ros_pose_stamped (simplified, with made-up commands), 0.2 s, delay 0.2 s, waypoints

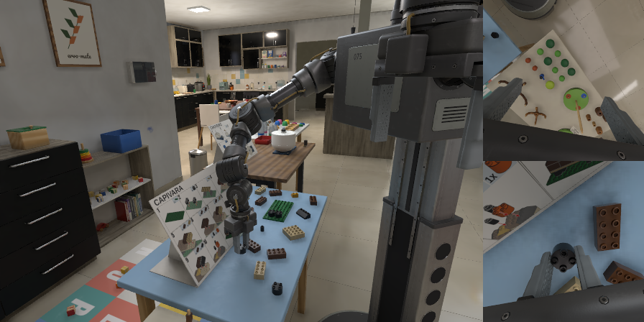R 480 -138 46, 0 0 -100, -88 -48 0, 30. L 411 419 536, 0 0 -100, 0 100 0, 110. Base. Camera 690 667 619, -25 -92 -30, -96 27 -3
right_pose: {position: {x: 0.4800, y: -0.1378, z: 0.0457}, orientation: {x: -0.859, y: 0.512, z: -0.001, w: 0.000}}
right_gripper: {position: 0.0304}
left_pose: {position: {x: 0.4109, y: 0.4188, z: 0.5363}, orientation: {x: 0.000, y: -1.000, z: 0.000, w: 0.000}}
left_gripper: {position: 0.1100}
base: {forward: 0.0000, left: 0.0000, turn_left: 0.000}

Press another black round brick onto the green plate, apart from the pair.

right_pose: {position: {x: 0.4354, y: -0.1912, z: 0.0972}, orientation: {x: -0.859, y: 0.512, z: -0.001, w: 0.000}}
right_gripper: {position: 0.0000}
left_pose: {position: {x: 0.4106, y: 0.4182, z: 0.5366}, orientation: {x: 0.000, y: -1.000, z: 0.000, w: 0.000}}
base: {forward: -0.0005, left: 0.0000, turn_left: -0.001}
